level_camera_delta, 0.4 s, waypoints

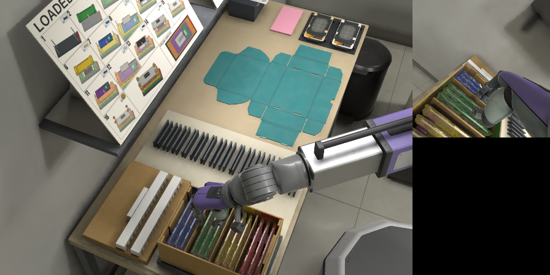R -1 1058 605, 1 100 1, -93 1 36, 19, tips 15 30 122, 23 64 123, 6 65 123, -9 31 76, -18 32 67. Base. Camera 1205, 0 77 63, 100 0 0

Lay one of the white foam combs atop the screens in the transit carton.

R391502562500503501513t500494500i500507500m500507500r500501501l500501505
